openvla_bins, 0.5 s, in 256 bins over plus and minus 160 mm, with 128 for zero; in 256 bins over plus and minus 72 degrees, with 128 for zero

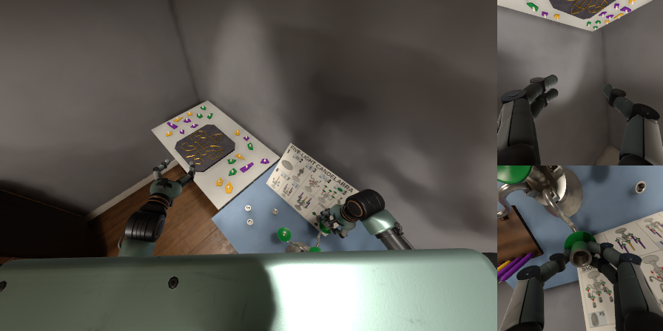R 324 239 664, -2 56 83, -43 -75 50, 19, tips 0 -19 145, 12 18 146, -12 15 146. L -252 -2 602, 6 -68 73, -98 -18 -9, 68, tips 0 43 146, 12 -41 147, -12 -42 147. Base. Camera 1683, 0 -54 -84

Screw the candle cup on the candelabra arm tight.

128 128 128 128 143 150 9 128 128 129 128 128 128 128 129 128 128 128 128 128 128 128 137 128 128 128 128 128 128 128 128 128 128 128 128
